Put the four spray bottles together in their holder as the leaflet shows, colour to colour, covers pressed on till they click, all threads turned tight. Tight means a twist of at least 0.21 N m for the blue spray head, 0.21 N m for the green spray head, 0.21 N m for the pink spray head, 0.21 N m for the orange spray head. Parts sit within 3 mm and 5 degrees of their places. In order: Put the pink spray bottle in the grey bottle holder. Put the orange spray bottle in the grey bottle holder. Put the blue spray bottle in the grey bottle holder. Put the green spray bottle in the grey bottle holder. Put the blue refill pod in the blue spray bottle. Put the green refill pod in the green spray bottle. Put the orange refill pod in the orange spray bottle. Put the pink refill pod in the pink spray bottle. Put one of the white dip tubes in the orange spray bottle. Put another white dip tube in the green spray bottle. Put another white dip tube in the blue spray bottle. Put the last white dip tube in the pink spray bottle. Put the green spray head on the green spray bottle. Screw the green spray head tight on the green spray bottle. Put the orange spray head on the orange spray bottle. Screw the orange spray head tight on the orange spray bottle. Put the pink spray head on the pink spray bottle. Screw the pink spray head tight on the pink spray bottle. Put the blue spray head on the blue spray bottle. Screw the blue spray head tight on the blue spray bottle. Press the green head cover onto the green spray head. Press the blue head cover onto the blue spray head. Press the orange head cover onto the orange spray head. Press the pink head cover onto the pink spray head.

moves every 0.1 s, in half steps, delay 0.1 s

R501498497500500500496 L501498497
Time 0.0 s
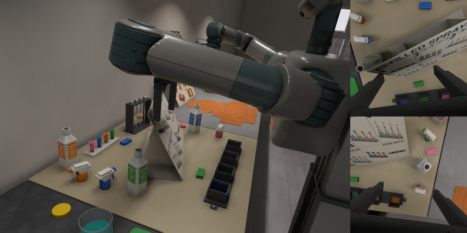C521 R547569541500600500536500593128e606514601 L496580463500600500536500593128e481511379

R487502510500504500500 L498478496
R464510528500510500492 L494444496501500502494
R434518554500518500500 L465418493502502506500
R407526577500524500493 L424406489505504511492
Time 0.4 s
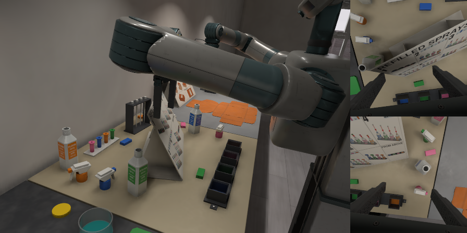C521 R542570544500600499540500592117e605515601 L495574463499600500537500593122e482509379

R386532594501528502500e462520492 L377428483508508518500e510476463
R376536603503532501492e452518490 L345460479509510522493e505498456
R370538608503534501500e444516485 L326496474511510526500e501520452
R371538610503534501493e433516481 L316516472512510528493e498534455
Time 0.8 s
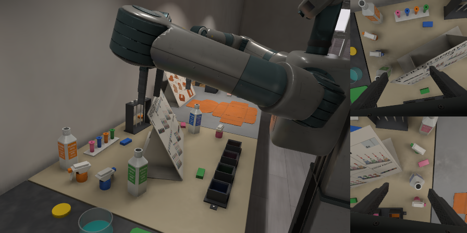C521 R525575559501600499554500584102e599518599 L474566461490599505541500591107e483506372

R369538610503534501500e424516476 L312530472513510529500e496542460
R371538610503534503493 L313538474514512529493
R371538611503534503500 L315546475514512529500
R370538612503534503493 L318554476514510529494
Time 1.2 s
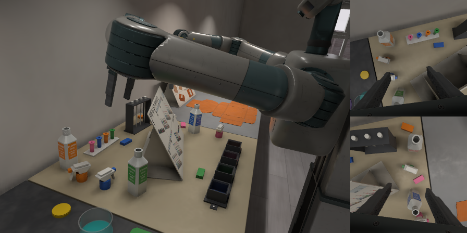C521 R504581576501600499568500573088e587521596 L446571457477597513546499589093e483513366

R374540608503532501500 L321560474514510527500
R378546602503532503500 L324568475514510527494
R402556581503526503500 L331576476514510527500
R432564555503518503500 L338582478513510525500
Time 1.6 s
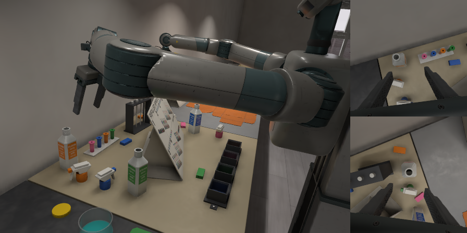C521 R486588592501600499579500561081e571525587 L419581454466592521551499586081e482523364

R464556533 L370584482511508521500
R485536515 L412584488509506516500
L454568494505502511500
L480544498
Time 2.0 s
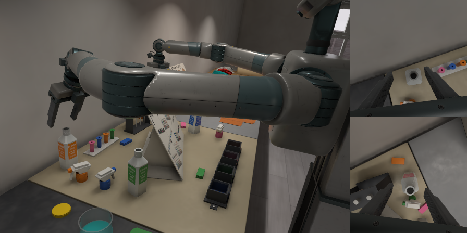C521 R481596596501600500582500558081e566528584 L402594452460587527554499584081e481532365

hold
hold
L502502499
hold
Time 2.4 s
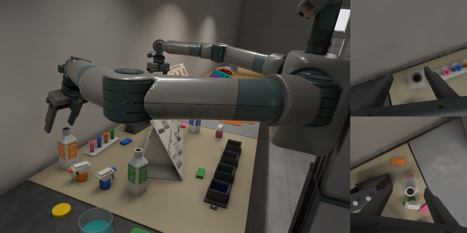C521 R481596596500600500582500558081e566528584 L400596452458587527554500584081e481534365

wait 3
R505496496 L506496498
hold
hold
R504496498
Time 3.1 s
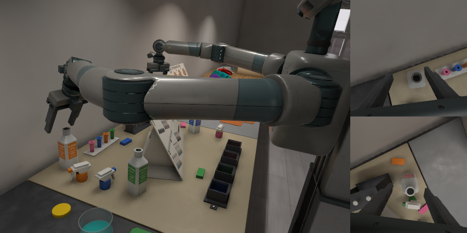C521 R481596596500600500582500558081e566528584 L401596452458587527554500584081e481534365

R504496498
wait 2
R507510497500488500500
R509522496500474500500
R513534494500462500500
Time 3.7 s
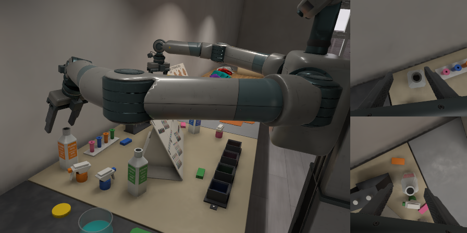C521 R481596596500600500580500560081e567529585 L401596452458587527554500584081e481534365

R514544496500456500500
R514564496500462500500
R511582495500470500500
R507590497
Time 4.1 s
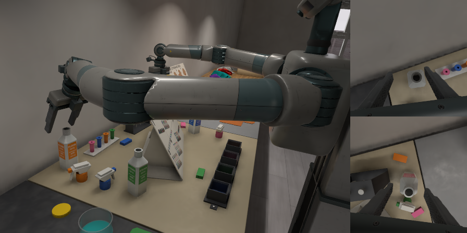C521 R483604596500600500566500575081e568534586 L401596452458587527554500584081e481534365

R506582498
R504558498
hold
hold
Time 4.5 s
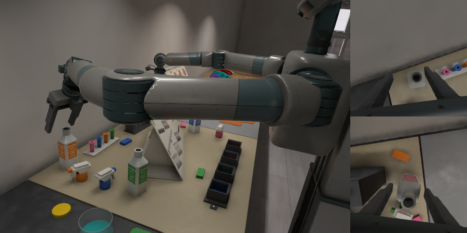C521 R483616595501600500562500579081e568539586 L401596452458587527554500584081e481534365

R501502497501500502500
hold
R501498497501500502469
hold
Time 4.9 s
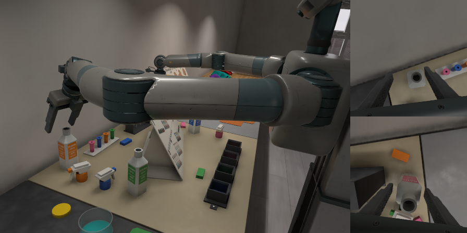C521 R483617595500600500562500579080e568539586 L401596452458587527554500584081e481534365

R504498498500500500500
hold
hold
hold
R503464497
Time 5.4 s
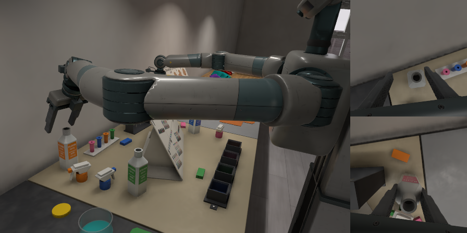C521 R483617595500600500562500579054e568539586 L401596452458587527554500584081e481534365

R506428493e500462500
R521388478500498500500e515438511
R542368456500496500500
R569372427498494501500
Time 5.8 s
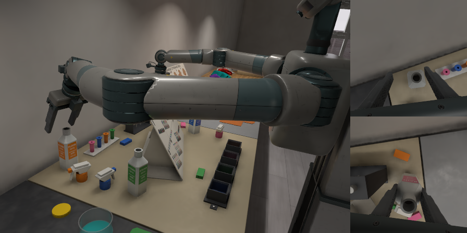C521 R485604593500600501561500579054e572532588 L401596452458587527554500584081e481534365

R589390403497492499500
R605410385497492499500
R612422376499490498500
R617428372499490498500
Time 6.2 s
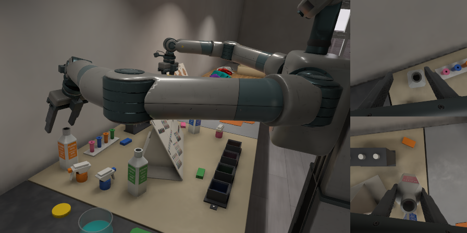C521 R499589578499600501558500582054e584524595 L401596452458587527554500584081e481534365

R615432368499490498500
R609434362497490497500e532464508
R601438355497490497500
R586444346498490496500
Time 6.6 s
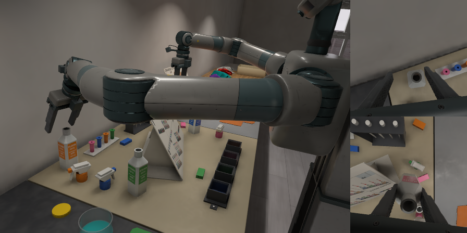C521 R515579557499600500553500585054e591519597 L401596452458587527554500584081e481534365

R573450336499488498500
R555456329499488498500
R537462321499488498500e411456449
R518470318497488499500e390456430
